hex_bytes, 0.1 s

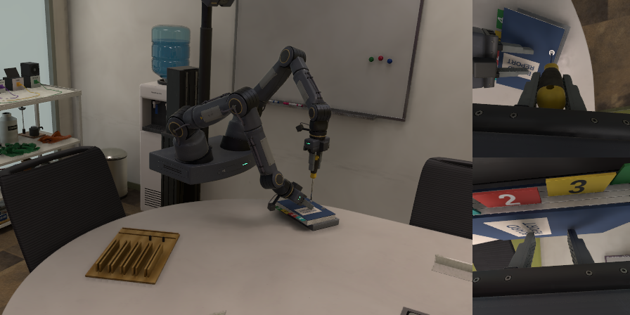R 319 774 1860, 69 58 43, -52 0 85, 46. L 349 635 1921, 0 100 0, 72 0 70, 31. Base. Camera 836, 2 30 95, 100 -5 0

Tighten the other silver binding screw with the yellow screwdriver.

80080080080080080095080080A80080B7FD51FFFB800800800
